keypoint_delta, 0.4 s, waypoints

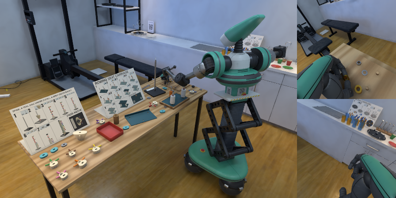R 856 771 2088, -29 94 19, 54 -1 84, 34, tips 16 13 110, 15 80 110, 6 44 74, -10 40 66, -21 39 60. L 211 934 2033, 31 94 13, 39 0 -92, 5, tips 18 -32 106, 18 -59 108, 6 -43 74, -10 -40 66, -21 -39 59. Base. Camera 940, 0 49 87, 100 -1 0

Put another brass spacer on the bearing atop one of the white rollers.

R500500500497499496502499504t500500500i500500500m500500500r500500499l500500499 L499500500500500504504500496t500495498i500505497m500500497r500500497l500499498 B500500499
